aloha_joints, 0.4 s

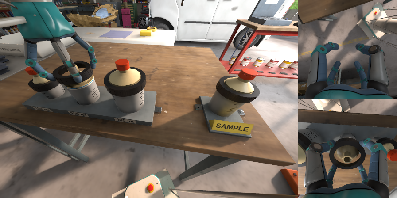R joints 85 8 -73 70 -98 88 -121, 434 70 118, -1 1 -100, 95 32 0, 76, tips 0 -44 123, 44 0 123, 0 45 123, -45 0 123. L joints 78 96 -74 126 -78 82 -44, 350 380 217, 0 0 -100, 0 -100 0, 58, tips 0 35 123, 35 0 123, 0 -36 123, -36 0 123. Torso joints 505. Base. Head -21 46. Camera 151 -29 250, 65 -25 -72, -36 -93 0
[1.362, 1.674, -1.293, 2.192, -1.360, 1.427, -0.763, 0.46, 0.000, 0.035, 0.123, 0.035, 0.000, 0.123, 0.000, -0.036, 0.123, -0.036, 0.000, 0.123, 1.478, 0.133, -1.268, 1.217, -1.707, 1.531, -2.112, 0.60, 0.000, -0.044, 0.123, 0.044, 0.000, 0.123, 0.000, 0.045, 0.123, -0.045, 0.000, 0.123, 0.505, 0.000, 0.000, 0.000, -0.367, 0.804]

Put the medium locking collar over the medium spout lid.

[1.362, 1.674, -1.293, 2.192, -1.360, 1.427, -0.763, 0.46, 0.000, 0.035, 0.124, 0.035, 0.000, 0.123, 0.000, -0.035, 0.123, -0.036, 0.000, 0.124, 1.466, 0.129, -1.279, 1.209, -1.715, 1.518, -2.118, 0.48, 0.000, -0.016, 0.115, -0.007, 0.008, 0.097, 0.000, -0.008, 0.096, 0.007, 0.008, 0.097, 0.505, 0.000, 0.000, 0.000, -0.367, 0.803]
